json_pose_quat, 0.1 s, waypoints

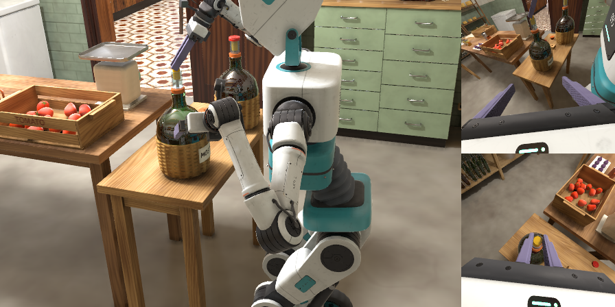R 493 -189 1120, 54 22 -82, 37 -93 0, 24. L 297 215 1060, 43 -71 -55, -89 -45 -11, 128. Base. Camera -104 1563 1693, 21 -87 -45, -98 -21 -5
{"right": {"position": [0.493, -0.189, 1.120], "rotation": [0.058, -0.936, -0.180, -0.297], "gripper": 0.024}, "left": {"position": [0.297, 0.215, 1.060], "rotation": [0.204, 0.737, -0.482, 0.428], "gripper": 0.128}, "base": [0.000, 0.000, 0.000]}

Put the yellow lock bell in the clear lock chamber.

{"right": {"position": [0.493, -0.189, 1.119], "rotation": [0.058, -0.937, -0.182, -0.293], "gripper": 0.015}, "base": [0.000, 0.000, -0.001]}
